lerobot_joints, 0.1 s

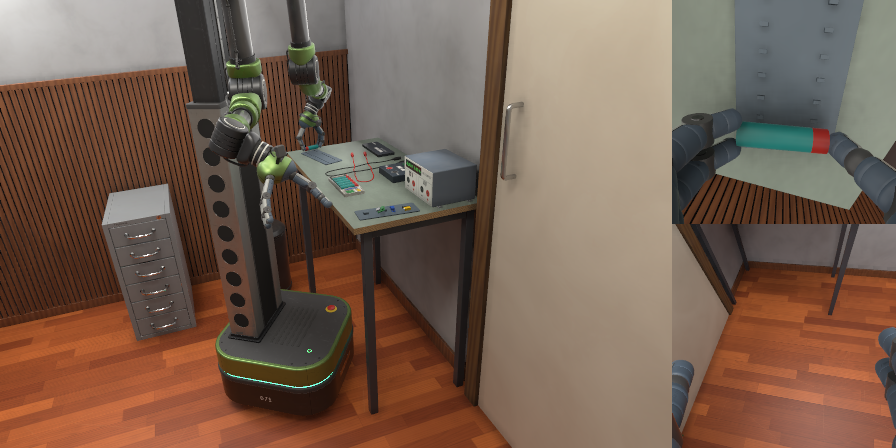R joints 72 -17 107 60 -81 34, 339 -531 218, 58 -50 -64, -65 -76 0, 126, tips 0 -75 146, 12 74 147, -12 74 147. L joints 100 2 71 -30 -99 -48, -27 533 35, 0 1 -100, -65 -76 -1, 60, tips 0 39 145, 12 -38 146, -12 -38 147. Torso joints 828. Base. Camera 732 -1429 648, -29 85 -43, 95 29 -6
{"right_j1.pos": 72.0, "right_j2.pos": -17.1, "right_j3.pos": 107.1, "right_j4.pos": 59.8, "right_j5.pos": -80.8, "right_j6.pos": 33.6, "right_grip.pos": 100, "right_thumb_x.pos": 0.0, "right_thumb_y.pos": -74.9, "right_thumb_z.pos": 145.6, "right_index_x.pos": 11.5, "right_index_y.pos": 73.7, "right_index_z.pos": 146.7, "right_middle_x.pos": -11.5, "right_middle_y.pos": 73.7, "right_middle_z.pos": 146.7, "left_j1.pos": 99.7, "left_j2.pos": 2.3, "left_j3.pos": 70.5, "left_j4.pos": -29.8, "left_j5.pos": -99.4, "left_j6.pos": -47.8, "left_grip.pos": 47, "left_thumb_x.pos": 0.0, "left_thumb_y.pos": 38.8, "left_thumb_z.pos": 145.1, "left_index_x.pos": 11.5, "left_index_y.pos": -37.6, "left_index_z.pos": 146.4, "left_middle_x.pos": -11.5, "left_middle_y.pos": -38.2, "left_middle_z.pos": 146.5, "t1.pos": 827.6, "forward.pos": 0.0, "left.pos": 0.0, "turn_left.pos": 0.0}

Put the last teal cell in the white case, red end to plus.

{"right_j1.pos": 72.0, "right_j2.pos": -17.0, "right_j3.pos": 106.9, "right_j4.pos": 59.8, "right_j5.pos": -80.8, "right_j6.pos": 33.6, "right_grip.pos": 100, "right_thumb_x.pos": 0.0, "right_thumb_y.pos": -74.9, "right_thumb_z.pos": 145.6, "right_index_x.pos": 11.5, "right_index_y.pos": 73.7, "right_index_z.pos": 146.7, "right_middle_x.pos": -11.5, "right_middle_y.pos": 73.7, "right_middle_z.pos": 146.7, "left_j1.pos": 92.3, "left_j2.pos": -7.8, "left_j3.pos": 84.5, "left_j4.pos": -29.8, "left_j5.pos": -98.7, "left_j6.pos": -45.6, "left_grip.pos": 36, "left_thumb_x.pos": 0.0, "left_thumb_y.pos": 30.2, "left_thumb_z.pos": 144.3, "left_index_x.pos": 11.5, "left_index_y.pos": -30.3, "left_index_z.pos": 145.5, "left_middle_x.pos": -11.5, "left_middle_y.pos": -29.6, "left_middle_z.pos": 145.5, "t1.pos": 827.5, "forward.pos": 0.0, "left.pos": 0.0, "turn_left.pos": 0.0}
